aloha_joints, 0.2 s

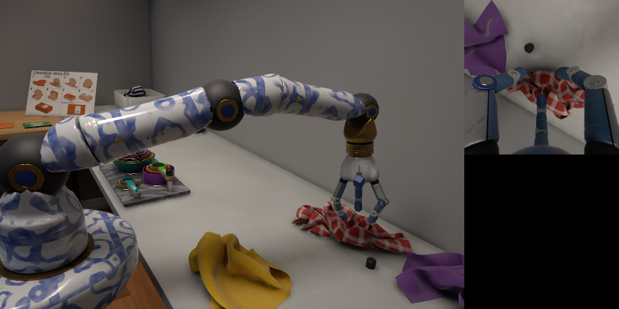R joints 13 67 1 32 -6 75 -110, 715 -173 122, 9 -11 -99, -14 98 -12, 54, tips 0 -35 147, 30 17 147, -30 17 147. Torso joints 578. Base. Camera 66 -612 503, 51 80 -33, 85 -52 4
[0.232, 1.168, 0.020, 0.563, -0.108, 1.302, -1.916, 0.38, 0.000, -0.035, 0.147, 0.030, 0.017, 0.147, -0.030, 0.017, 0.147, 0.578, 0.000, 0.000, 0.000]

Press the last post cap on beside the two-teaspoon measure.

[0.230, 1.164, 0.019, 0.569, -0.109, 1.300, -1.913, 0.38, 0.000, -0.035, 0.147, 0.030, 0.017, 0.146, -0.030, 0.017, 0.147, 0.578, 0.001, -0.033, 0.000]
